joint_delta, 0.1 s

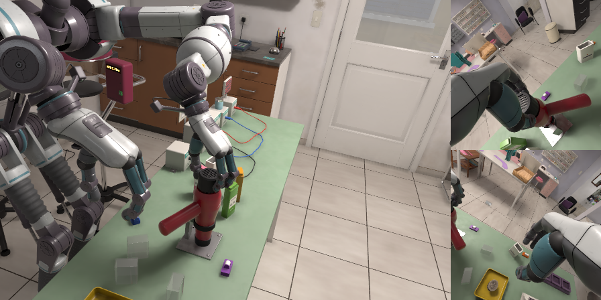R joints -12 93 49 116 79 -67 31, 632 -492 340, 0 0 -100, 100 0 0, 57, tips 21 19 153, 30 97 155, 5 96 155. L joints 125 14 -102 101 60 -68 78, 709 -189 227, 0 1 -100, -95 31 0, 49, tips 22 -23 153, 30 -92 155, 6 -93 155. Torso joints 457. Camera 938 -929 740, -22 85 -48, 94 31 11

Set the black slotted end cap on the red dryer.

R500501500500500499500500t500500500i500500500m500501500 L489542506495567640254485t501470493i498518497m502511497
